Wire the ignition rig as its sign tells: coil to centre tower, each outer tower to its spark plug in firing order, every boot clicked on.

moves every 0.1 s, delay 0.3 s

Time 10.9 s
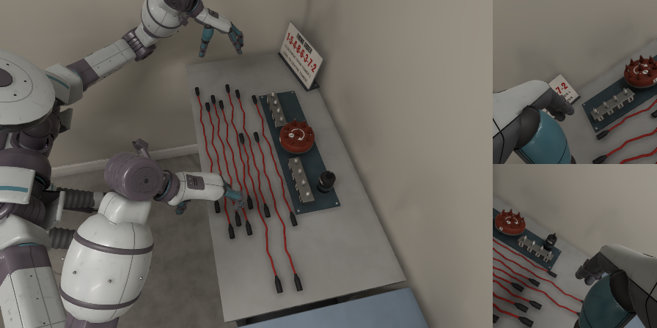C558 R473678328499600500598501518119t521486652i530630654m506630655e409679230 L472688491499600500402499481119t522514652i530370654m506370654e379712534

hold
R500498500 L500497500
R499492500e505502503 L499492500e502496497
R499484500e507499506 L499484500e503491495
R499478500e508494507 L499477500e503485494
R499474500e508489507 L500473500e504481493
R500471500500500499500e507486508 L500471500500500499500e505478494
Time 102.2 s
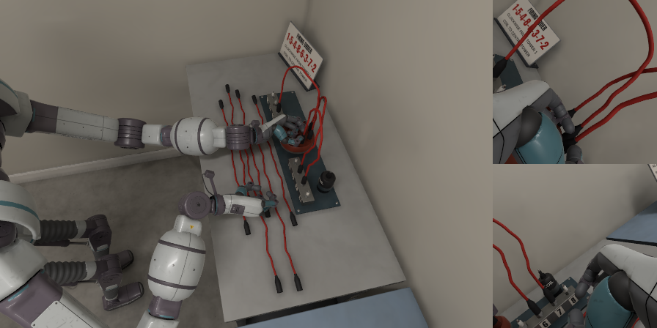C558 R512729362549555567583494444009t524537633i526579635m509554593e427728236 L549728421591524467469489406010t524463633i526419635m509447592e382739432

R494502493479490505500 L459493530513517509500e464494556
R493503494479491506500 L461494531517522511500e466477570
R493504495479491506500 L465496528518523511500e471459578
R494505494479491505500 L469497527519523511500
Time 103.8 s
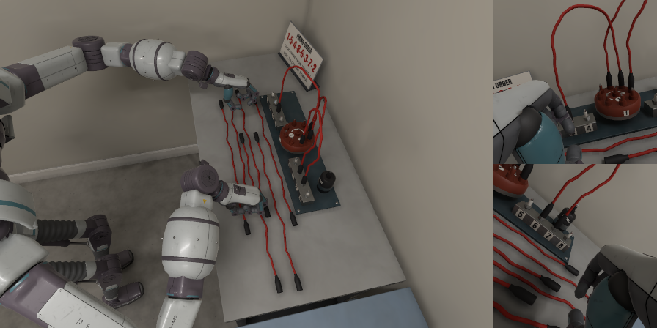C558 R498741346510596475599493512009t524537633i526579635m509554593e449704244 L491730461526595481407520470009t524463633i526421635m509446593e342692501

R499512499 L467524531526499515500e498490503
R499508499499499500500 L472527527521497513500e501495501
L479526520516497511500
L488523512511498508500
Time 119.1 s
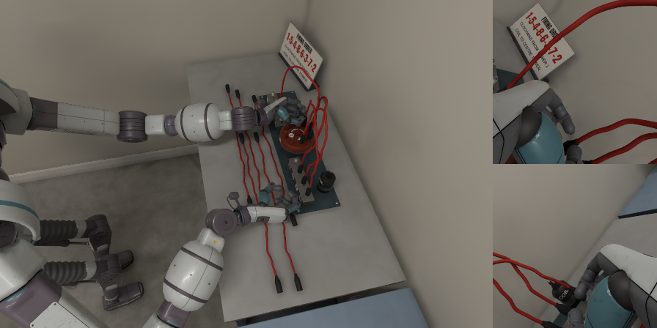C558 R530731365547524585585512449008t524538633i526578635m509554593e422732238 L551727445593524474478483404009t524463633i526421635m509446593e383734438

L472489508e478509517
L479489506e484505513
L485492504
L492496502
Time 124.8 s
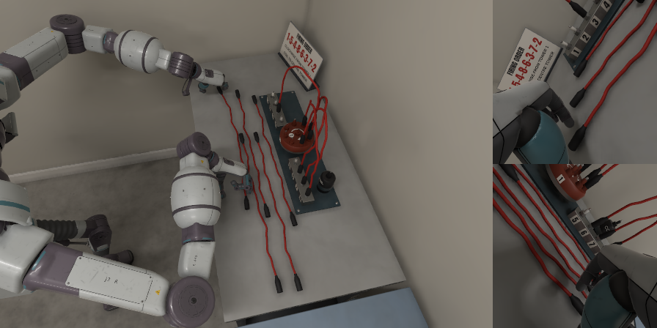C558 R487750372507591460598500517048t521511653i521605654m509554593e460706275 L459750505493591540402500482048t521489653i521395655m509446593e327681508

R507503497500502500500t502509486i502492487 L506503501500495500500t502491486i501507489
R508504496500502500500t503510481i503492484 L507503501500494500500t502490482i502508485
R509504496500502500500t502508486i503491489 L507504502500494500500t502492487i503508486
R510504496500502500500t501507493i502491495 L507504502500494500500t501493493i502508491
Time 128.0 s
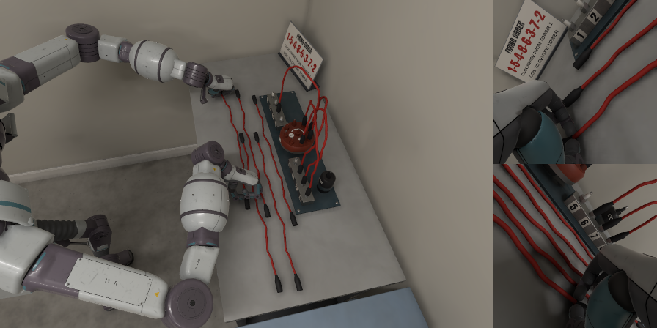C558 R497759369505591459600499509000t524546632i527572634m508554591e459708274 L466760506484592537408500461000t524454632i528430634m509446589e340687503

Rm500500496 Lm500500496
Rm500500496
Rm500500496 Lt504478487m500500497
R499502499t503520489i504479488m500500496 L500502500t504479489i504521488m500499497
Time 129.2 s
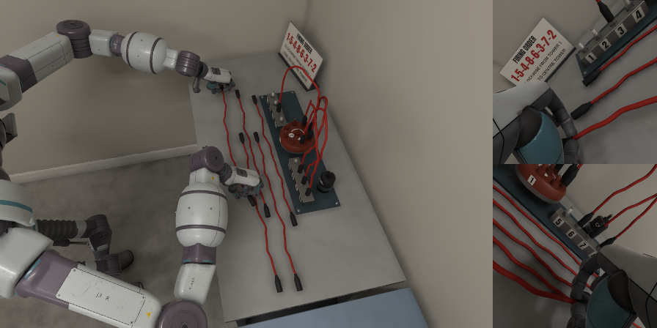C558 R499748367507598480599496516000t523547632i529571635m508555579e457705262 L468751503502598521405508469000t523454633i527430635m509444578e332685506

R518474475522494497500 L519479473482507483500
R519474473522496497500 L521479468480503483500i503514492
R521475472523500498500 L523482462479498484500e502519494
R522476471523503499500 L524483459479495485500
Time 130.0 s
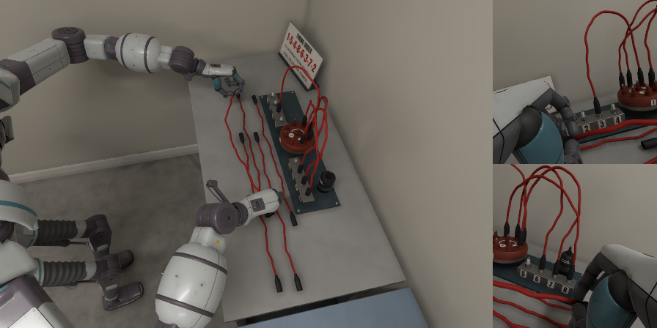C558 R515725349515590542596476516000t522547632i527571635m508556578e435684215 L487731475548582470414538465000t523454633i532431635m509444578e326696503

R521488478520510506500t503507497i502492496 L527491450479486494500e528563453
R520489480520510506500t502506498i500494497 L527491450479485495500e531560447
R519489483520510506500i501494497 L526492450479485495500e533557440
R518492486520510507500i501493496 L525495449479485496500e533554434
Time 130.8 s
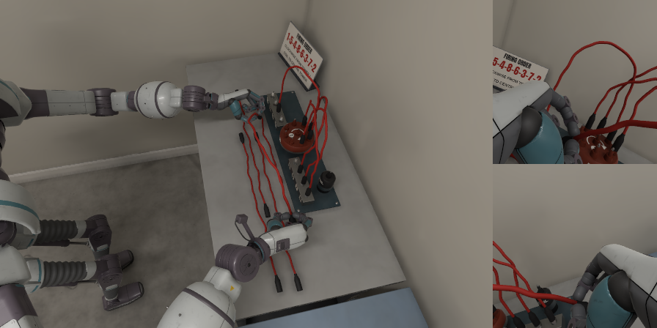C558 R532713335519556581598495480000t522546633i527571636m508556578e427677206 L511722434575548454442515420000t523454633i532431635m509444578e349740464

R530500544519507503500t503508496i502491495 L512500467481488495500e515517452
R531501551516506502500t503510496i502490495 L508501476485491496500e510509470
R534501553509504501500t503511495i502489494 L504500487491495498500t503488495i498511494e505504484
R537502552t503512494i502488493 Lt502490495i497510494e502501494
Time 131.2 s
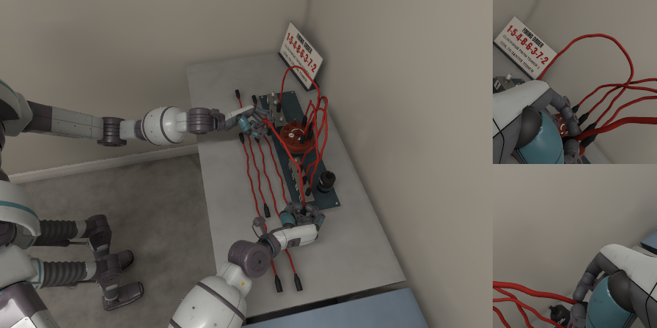C558 R543711346525532591595509471000t523546633i527571636m508556578e432696217 L518721418585529457457493410000t523454633i532431635m509444578e358752439

R539502550t503514493i502486492 Lt502494498i497506497
R538505548e530512556
R532506542e525507549
R526505534
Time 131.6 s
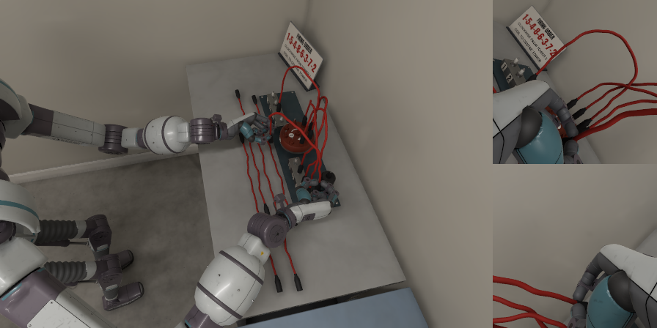C558 R558712367527524593594513469000t523547633i527571635m508556578e443710240 L519721415588524459461487409000t522454633i527430636m509444578e360753435

R519503524
R513502517
R507501510
hold
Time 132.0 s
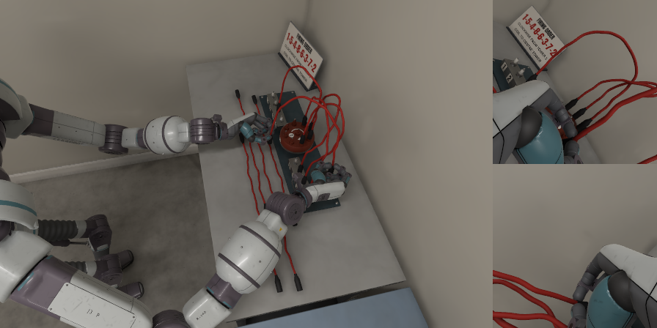C558 R570714381527524593594513469000t522547633i527571635m508556578e452712257 L520721415588525459461487409000t522455633i527430636m509444578e360753435

hold
hold
hold
hold
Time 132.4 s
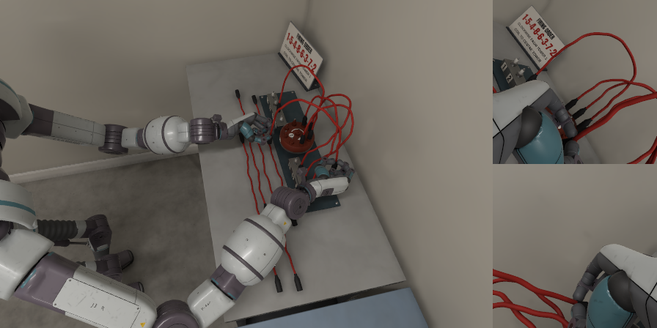C558 R571715383528525593594512469000t522547633i527571635m508556578e453712260 L519721415588525459461487409000t522455633i527430636m509444578e360753435

hold
R499503502501500504500
R499506503502500508500
R499507502
R499508502
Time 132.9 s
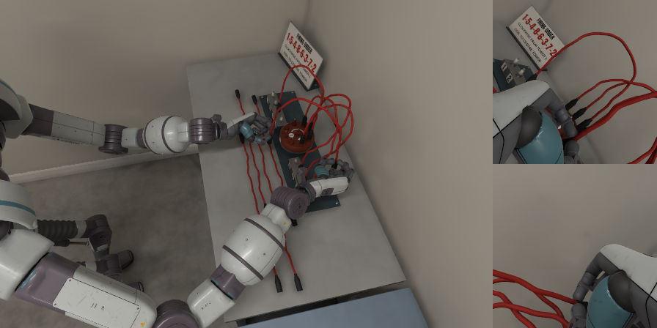C558 R571715384528525593594513469000t522547633i527571635m508556578e453712261 L519721415588525459461487409000t522455633i527430636m509444578e360753435

R500509501500501501500t503512495i502488494
R500509500t504513494i503487493
R500506500500500500500
Rt503513493
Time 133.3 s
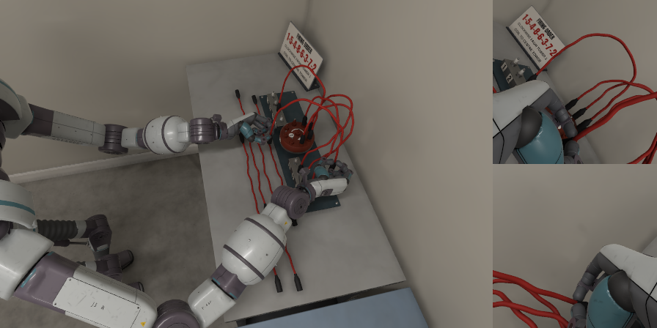C558 R571717384526525593593520469000t523547633i527571635m508556578e453711261 L519721415588525459461487409000t522455633i527430636m509444578e360753435

hold
hold
hold
hold
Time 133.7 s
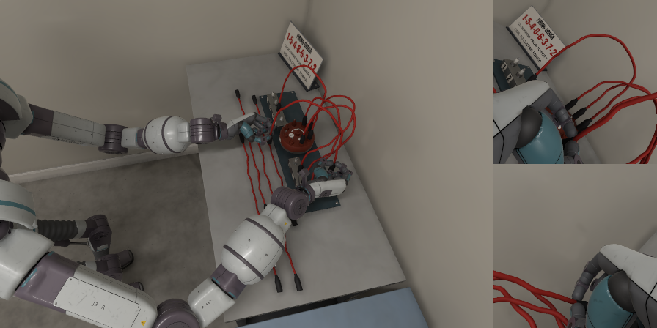C558 R571719384526525593593520469000t523547633i529571636m508556578e453712261 L519721415588525459461487409000t522455633i527430636m509444578e360753435

R500506499t503516492i502484491m500500501
R500512498t504522487i503478486
R500516498t505523486i505477485e497505499
R499518498t505524486e497505500
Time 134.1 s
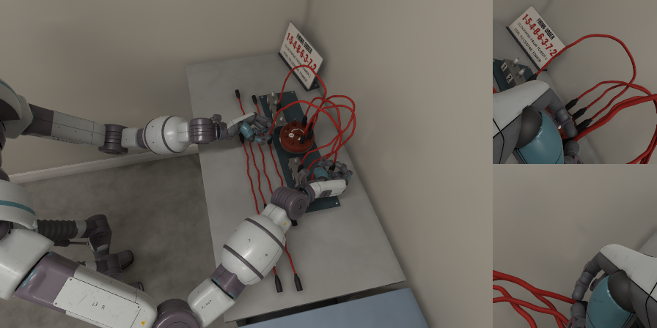C558 R571720384526525593593520469000t523547633i527571636m508556578e453713261 L519721415588525459461487409000t522455633i527430636m509444578e360753435

R499522498e496507501
R500522499e495509502
R500523499e496508502
Re497507501
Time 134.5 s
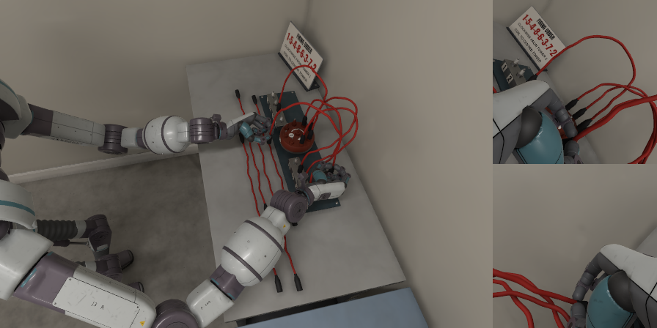C558 R570723384526524594593520469000t523547632i528570635m508556579e452714261 L519720415588524459461487409000t522455633i527430636m509444578e360753435

hold
L502502500
hold
hold
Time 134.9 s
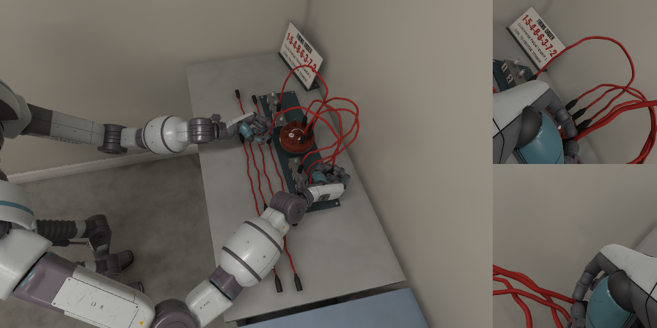C558 R570724383526524594593519469000t524547632i528570635m508556579e451714261 L519720415588524459461487409000t522455633i527430636m509444578e360753435

hold
R501513500t504522488i504479487
R501508500t502511494i501489493m500499505
R500504500t501497499i499502498m500500507
R500501499t501492501i499508500m500498510
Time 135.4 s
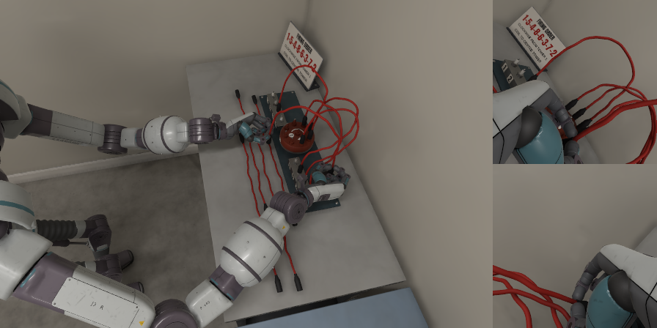C558 R570724383526524593593519469000t523547632i528570635m508556579e452714261 L519720415588524459461487409000t522455633i527430636m509444578e360753435

R499500498t501491502i499508501m500498506
R499498496t500492502i499507501m500500506
R496497489t499494501i500502500m500500503
R493496481m500501503 L501500502500499500500
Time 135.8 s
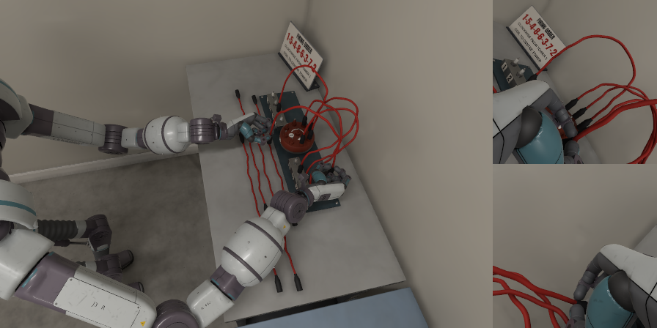C558 R571724383526525593593520469004t525541633i526577635m508554589e452714261 L519721415588525459461487409000t522455633i527430636m509444578e360753435

R486495472t498498500i500499500e489493469 L504498509500498500500e503492512
R476495468i500499500e483494461 L509495518500497500500e508483525
R460501474500500498500t498500500e475504460 L518493531499494500500t503492496i502508496e516474531
R445508487499499497500t499501500 L528497537499491501500t502493497i501507497e523476518
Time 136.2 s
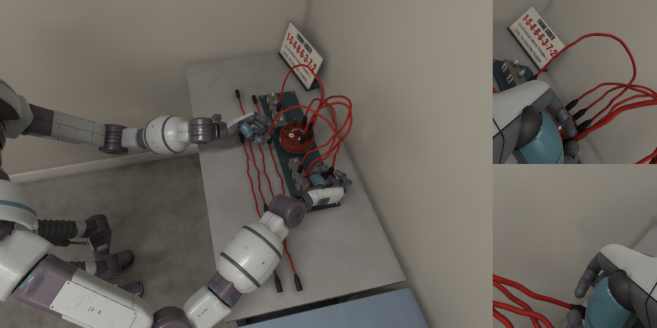C558 R568722378526525593593520468011t525535634i526579635m508554593e450713257 L520721415588524459461487409000t522455633i527430636m509444578e360753435

R438514502499499496500t500502500 L540498534499490501500t502492497i501508496e532479497
R440516511500499496500t501503500 L546500524499490501500t503491496i502509495e538481482
R449517516500499497500 L544502511t503489495i502510494e536482480
R460514516500499498500 L537503502500497500500t503488494i502512493e529484483
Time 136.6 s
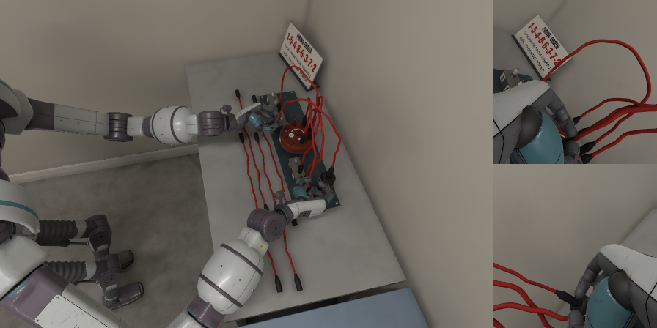C558 R547724369527526593593516468010t524536634i526579635m508555593e438717239 L531718430592524469472486405000t522455633i527430636m509444578e369742444

R471510514500500498500 L527503498t503487494i502513493e521488487
R480507511 L518502497t504486493i503514492
R490503506 L509502497
Lt503489495i502510494
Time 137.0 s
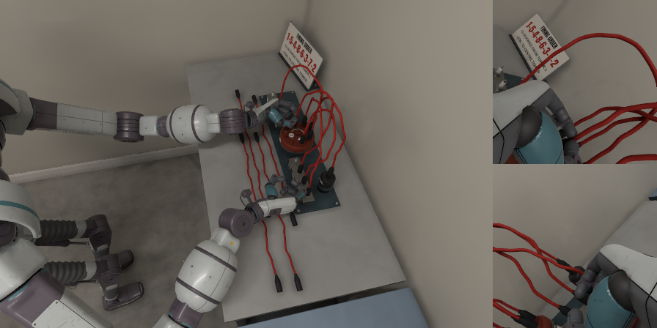C558 R530730375528525593594513468008t524538634i526579635m508555593e428728239 L547719434594524474477485404000t522455633i527430636m509444578e382735438

R499501500 Lt502493497i500507496
hold
hold
hold
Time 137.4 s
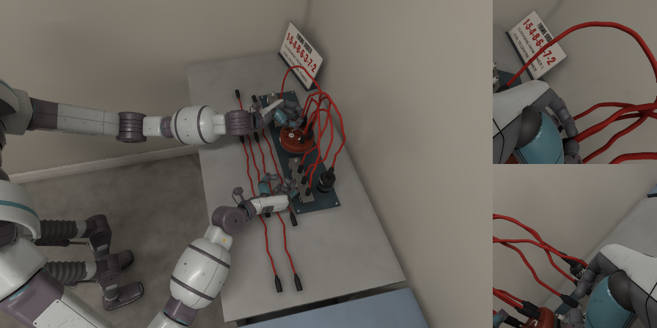C558 R527730376528525593594513468008t524538634i526579635m508555593e427730239 L549719433594524474477485404000t523455633i528430636m509444578e384735436

hold
hold
L500502499501500500500
L501504499
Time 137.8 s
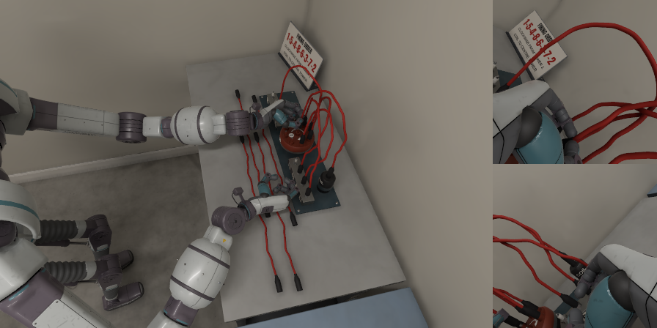C558 R527730376528525593594513468008t524538634i526579635m508555593e427730239 L549719433594524474478485404000t523455633i527430636m509444578e384735436

L501507499
L500507500
L499508500
L500507500
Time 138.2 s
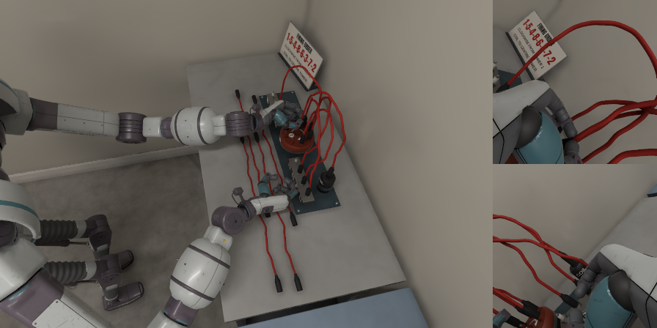C558 R527730376528525593594513468008t524538634i526579635m508555593e427730239 L549721433594524475477486404000t523455633i527430636m509444578e384735436

L500505500
hold
hold
hold
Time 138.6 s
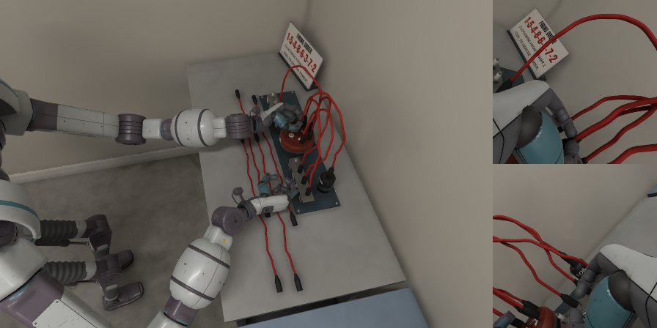C558 R527730376528525593594513468008t524538634i526579635m508555593e427730239 L549724433594524475477486404000t523455633i527430636m509444578e383736435

L500506500t503490496i502510495m500500501
L499512500t503488495i502512494
L499516500t503488494e496503500
L499516501t503486494i502513493
L500520501t503484492i503515491m500500499
L500522501t504482490i504517489
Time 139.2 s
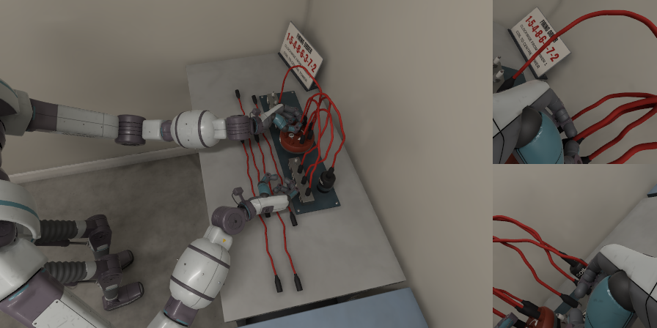C558 R527730376528525593594513468008t524538634i526579635m508555593e427730239 L549726433594524475477486404000t523455633i527430636m509444579e382737434

L500522501t504479489i504519488
Lt504477487i503521486
Lt504475486i505523484
hold
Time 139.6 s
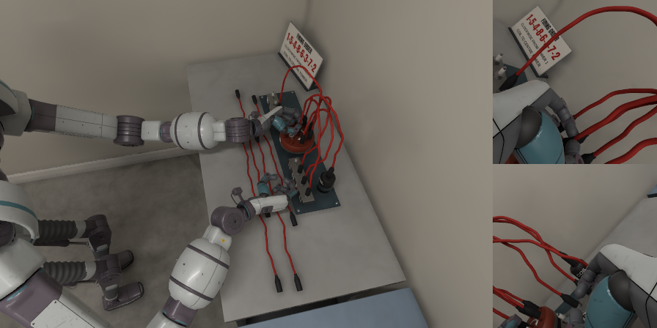C558 R526730376528525593594512468008t524538634i526579635m508555593e427729239 L548728432594523474477487404000t524455633i528430636m509444578e382737434

hold
hold
hold
R502498493t500499500i500501500 L500513501t504477487i505521486m500500501
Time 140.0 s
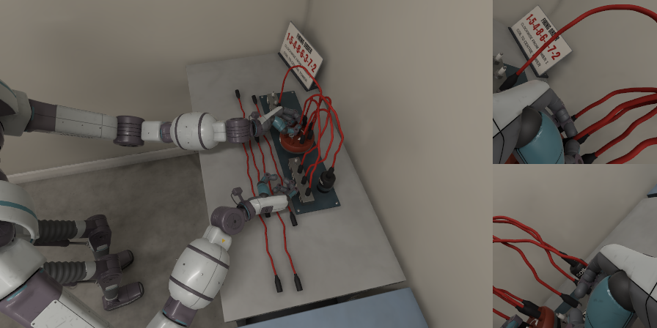C558 R526730376528525593594512468008t524538634i526579635m508555593e427730239 L549728433594523474477487404000t524454633i528430636m509444578e382737434

R501494484498499500500 L500508501t502487493i502512492m500501506
R501493472491497500500 L499504500t501500499i500499498m500502510
R500494464483495500500 L499500500t500505501i499493500m500503511
R499495461479494500500 L498499501t501506501i499493500m500500504
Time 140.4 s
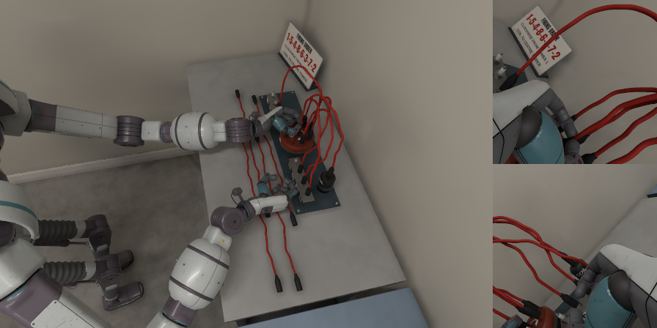C558 R527729374528525593594512468009t524538634i526579635m508555593e427727236 L549728433594524474477487404000t524455633i527430636m509444579e382737434

R498497464478494501500 L496498502t500506501i499494500m500500503e497500505
R498499468478494501500 L489497503t500502500i500498500m500499503e492503509
R499500470478494501500 L480495506
R498501472478493501500 L469494509i500501500
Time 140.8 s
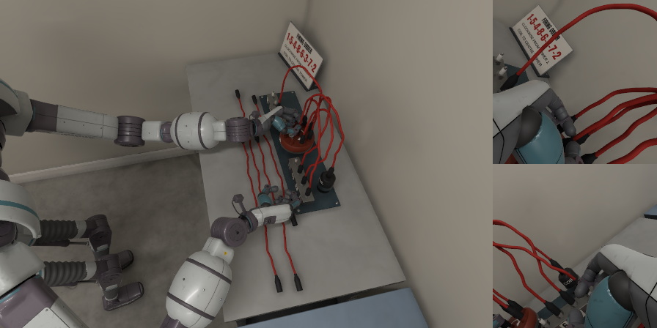C558 R526728360522545586596505472009t524537634i526580635m508555593e431705221 L548728433594525475477486404004t524459633i526424635m509446589e381738435

R499500474478493501500 L463492510501502501500
R499501475478494501500 L464494509507509505500e470498544
R499502476478494501500 L470494509513518510500
R499503477478494501500 L475496509516522512500
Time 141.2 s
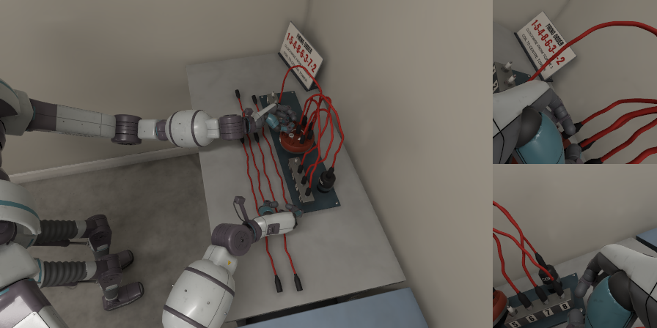C558 R526729348516567572598499479009t524537634i526580635m508555593e433691216 L541726435594525475478486404006t524461633i526422635m509446592e375741438

R499503478478494501500 L478497507517523512500
R499504477478495501500 L479498504518523512500
R499504476478495500500 L480498504519523512500e489447555
R498506477478494500500 L481499503520523511500
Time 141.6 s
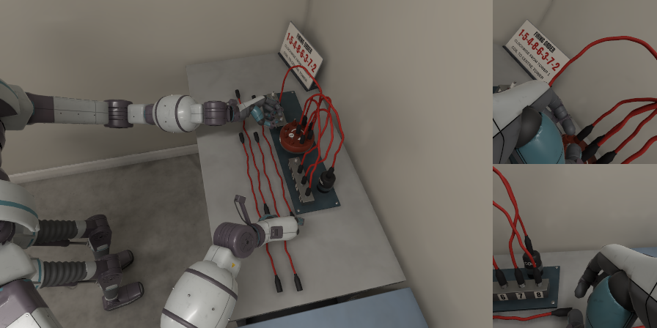C558 R525730337510586550599495489009t524537634i526580635m508555593e434683214 L527724438584539463461497408006t524461633i526423635m509446592e364735459

R498506477479494501500 L482500503521522511500
R498507477479494501500 L482502501522520511500
R498508476478494501500 L482502500523519510500
R498510475478494501500e505497504 L481504499524518510500e503460519
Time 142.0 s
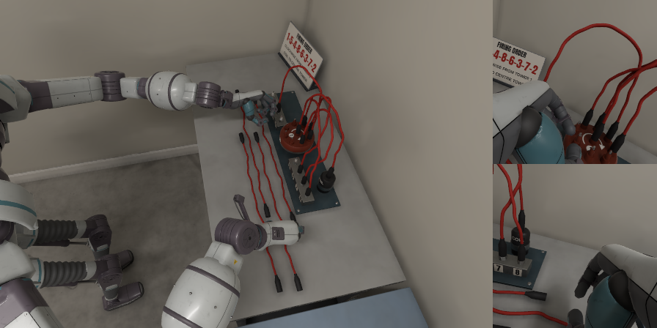C558 R524732326507597522600493499009t524537634i526580635m508555593e435681214 L518724438563562453434511426006t524460633i526423635m509446592e359717480

R498511474478495500500 L481506499525516511500e505463515
R498514472478495500500 L481508497526513511500e509468509
R497518471479495500500 L480510495526510512500e512473504
R498519473483495500500 L481513494527508513500e516477499
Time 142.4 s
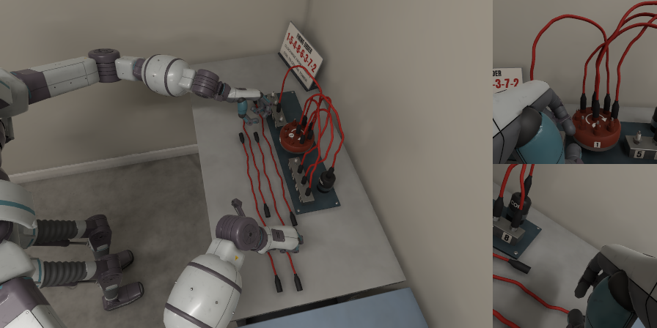C558 R523736315506600492599495510009t524537634i526580635m508555593e437680215 L509727438541584464415520451006t524460633i526423635m509446592e358701490

R498519479488497501500 L482517493527506514500e520481494
R499517487494499501500 L483522493527503515500e526484488
R499515494498499500500 L485524493526501515500e531487483
R500509497 L489526494522499514500e531492481
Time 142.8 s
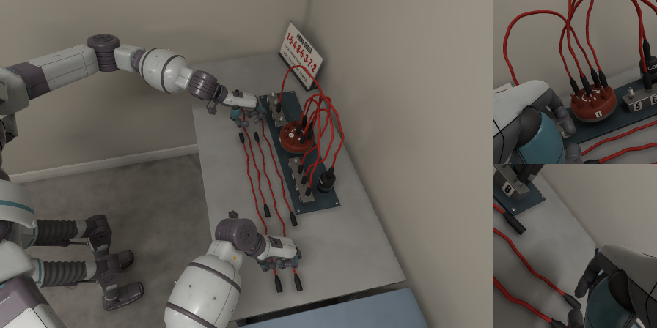C558 R522742302508593465598499518009t524537634i526580635m508555593e437679215 L500732438522597493406519473006t524460633i526423635m509446592e363690492

L494524495517498512500
L498520496513498510500
L500516498509499507500
L500509499505500504500
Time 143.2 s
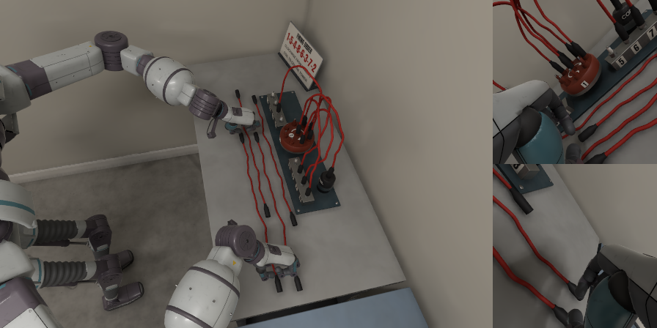C558 R522748298508591460598500520009t524537634i526580635m508555593e436680215 L492743437500596529402506480006t524460633i526423635m509446592e376685485

L500503500
hold
hold
R498511500500501500500 L499511500
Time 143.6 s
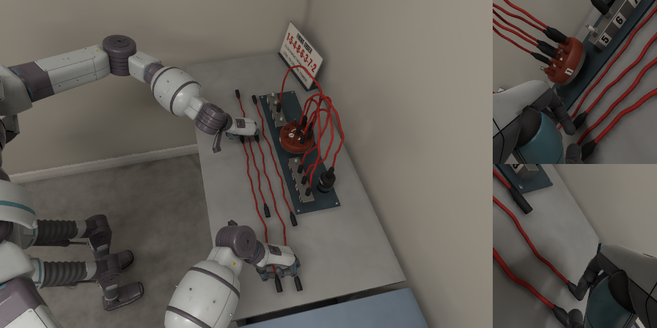C558 R522748298508591460598500520009t524537634i526580635m508555593e436680215 L492748436491591539402500479006t524460633i526423635m509446592e380685481

R497521500 L499522500499500500500
R497526500 L499527500e498511498
R499522500 L501522500e499507498
R499517500 L500517500
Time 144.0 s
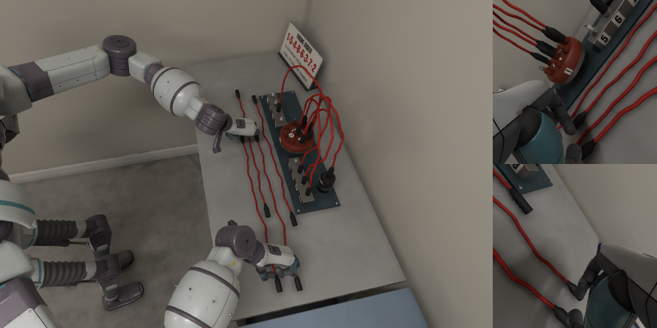C558 R521750298508591460598500519009t524537634i526580635m508555593e436682215 L491750436491591540402499479006t524460633i526423635m509446592e380687481

R499513500 L499513500
R500506500500500500500 L500507500
hold
hold
